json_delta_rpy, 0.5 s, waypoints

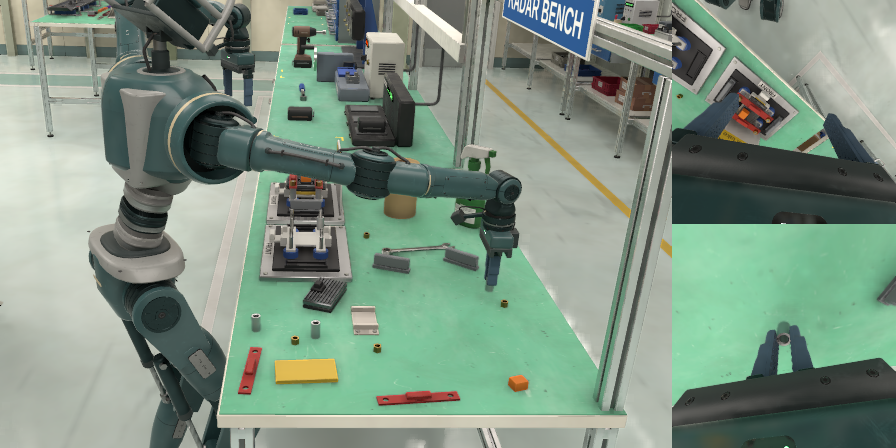R 564 -507 904, 0 0 -100, 53 85 0, 16. L 328 256 1162, 0 0 -100, 0 100 0, 110. Base. Camera -505 -1509 1619, 51 77 -39, 84 -54 3

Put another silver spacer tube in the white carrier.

{"right": {"position": {"x": -39.3, "y": 73.3, "z": 40.3}, "rotation": {"roll": 0.0, "pitch": 0.2, "yaw": 0.0}, "grip": 0.00}, "left": {"position": {"x": -0.3, "y": 0.1, "z": 0.1}}}
